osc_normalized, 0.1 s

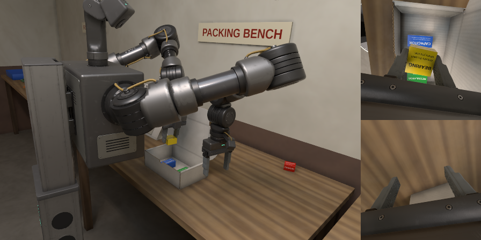R 395 -224 122, 0 0 -100, -100 2 0, 84. L 348 40 153, 0 22 -98, 100 1 0, 45. Base. Camera -173 -848 583, 51 80 -32, 85 -53 4

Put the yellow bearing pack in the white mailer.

[0.000, 0.000, 0.000, 0.000, 0.000, 0.000, -0.52, -0.008, -0.056, -0.061, -0.002, 0.003, 0.052, 0.28, 0.000, 0.000, 0.000]
